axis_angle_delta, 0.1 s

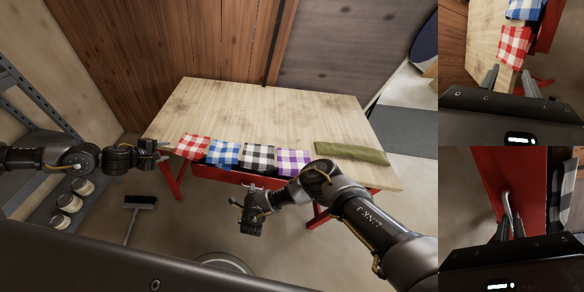R 500 -76 724, 91 -3 -41, 41 -1 91, 10. L 499 307 919, 73 -29 -62, -64 2 -77, 50. Base. Camera 127 15 1457, 63 12 -77, 18 -98 0

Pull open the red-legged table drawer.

right position: -0.9 0.0 -0.1; rotation: -0.13 0.68 0.72 0.7; gripper: 0.0
left position: -0.1 0.0 0.0; rotation: 0.17 -0.98 0.05 0.1
base: 0.0 0.0 0.0
